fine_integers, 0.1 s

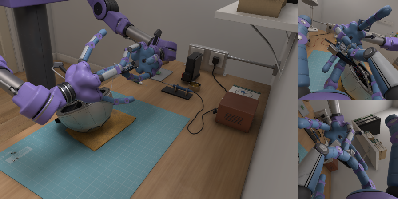R 670 -225 1019, 21 97 12, 85 -24 47, 0, tips 0 -9 163, 116 0 177, 0 9 164, -115 0 177. L 675 -187 1003, -12 -99 1, -49 7 87, 4, tips 0 12 178, 116 0 177, 0 -11 178, -115 0 177. Camera 1091 -835 1336, -38 78 -50, 88 47 8
66988,-22494,101918,-10554,-13912,-17901,0,0,-944,16328,11567,0,17697,34,888,16371,-11524,-2,17660,67525,-18730,100294,14937,-4934,3056,380,0,1194,17825,11607,2,17729,26,-1145,17838,-11496,46,17695

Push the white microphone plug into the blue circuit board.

67012,-22384,101847,-10561,-13864,-17899,0,0,-168,15690,11560,0,17704,27,-205,15485,-11531,-2,17654,67516,-18735,100327,14932,-4935,3055,0,-100,-1997,15383,11634,2,17660,172,2829,14585,-11506,46,17687
